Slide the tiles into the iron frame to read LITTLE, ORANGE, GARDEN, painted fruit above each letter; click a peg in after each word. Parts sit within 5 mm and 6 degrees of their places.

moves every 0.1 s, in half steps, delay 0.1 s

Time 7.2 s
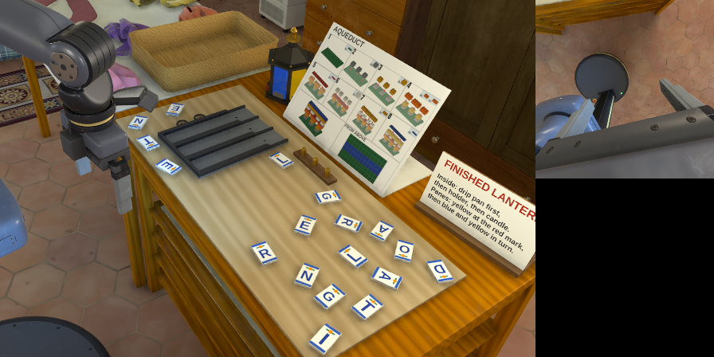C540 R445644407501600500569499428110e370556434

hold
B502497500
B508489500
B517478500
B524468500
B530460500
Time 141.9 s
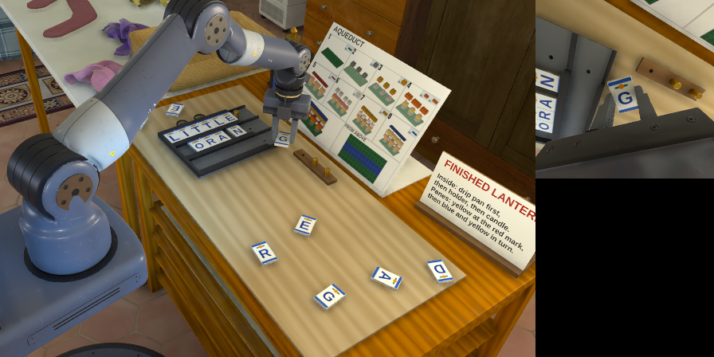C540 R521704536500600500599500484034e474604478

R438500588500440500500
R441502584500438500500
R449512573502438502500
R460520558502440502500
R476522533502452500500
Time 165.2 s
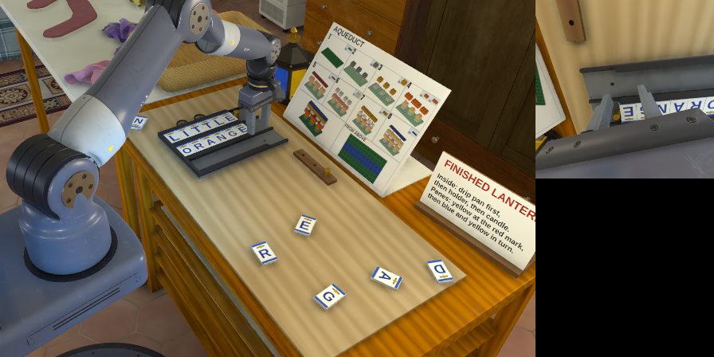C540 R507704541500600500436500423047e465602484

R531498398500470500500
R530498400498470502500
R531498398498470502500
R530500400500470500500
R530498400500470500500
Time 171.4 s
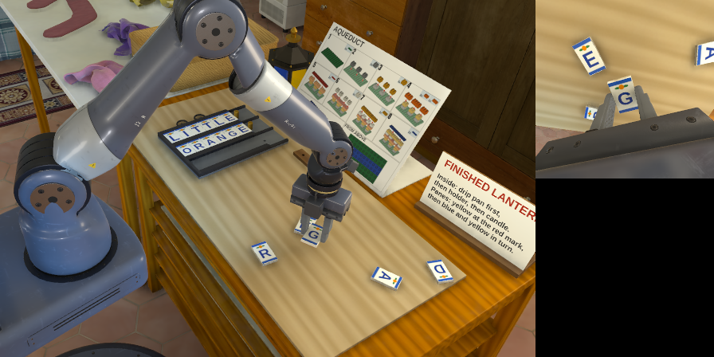C540 R537704450500600500590500456034e483582435

R476498601502470500500
R474498601502470500500
R474500601502472500500
R474500599500472500500
R476498601500470500500
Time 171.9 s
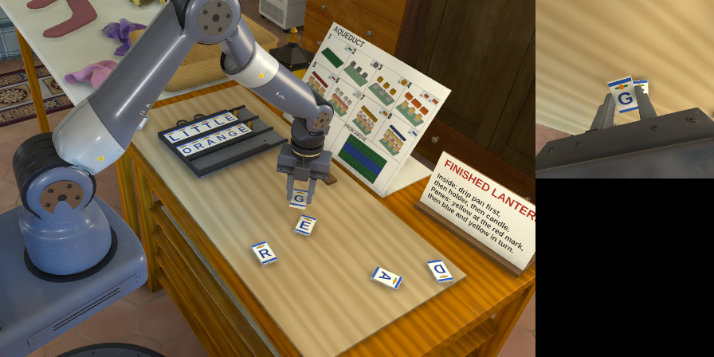C540 R530704479500600500599500483034e479585450

R476498599502470500500
R474500599502470500500
R474498599502472500500
R476498599502470500500
R476498601500470500500
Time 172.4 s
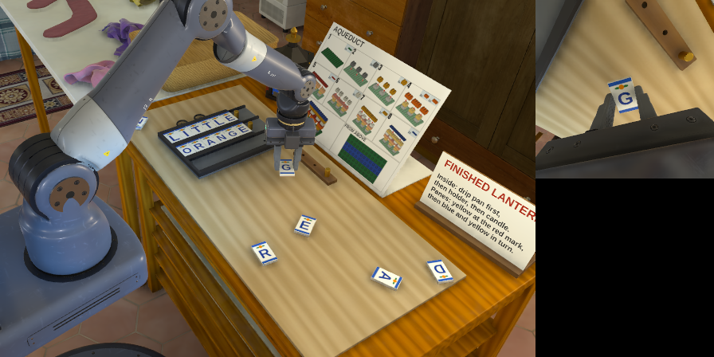C540 R523704507500600500599500511034e475590465

R476498599500472500500
R474500597502472500500
R474502599502470500500
R476504595502470500500
R481512579502470500500
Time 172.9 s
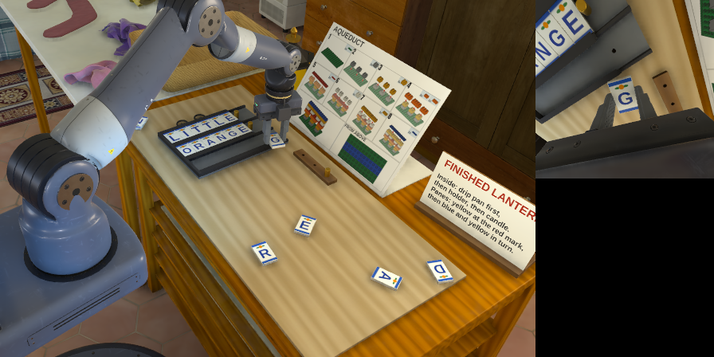C540 R516705535500600499592500539034e471602479

R486520557502472500500
R492522532502478500500
R495520514500482500500
R498512504
R500506500
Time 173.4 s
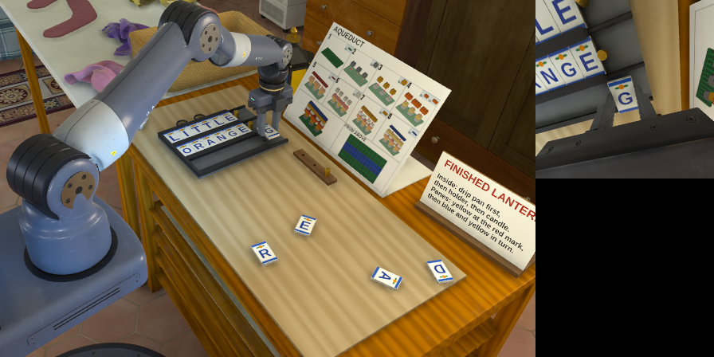C540 R513710549500600500580501560034e470613487

hold
hold
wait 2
R500498496
R500498496500498500500
R500498496
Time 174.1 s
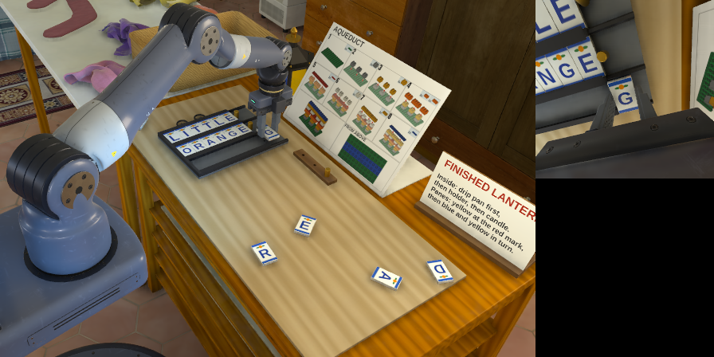C540 R513711549500600500580500560034e470614487

hold
hold
hold
R500504496
R500512496
R500516496
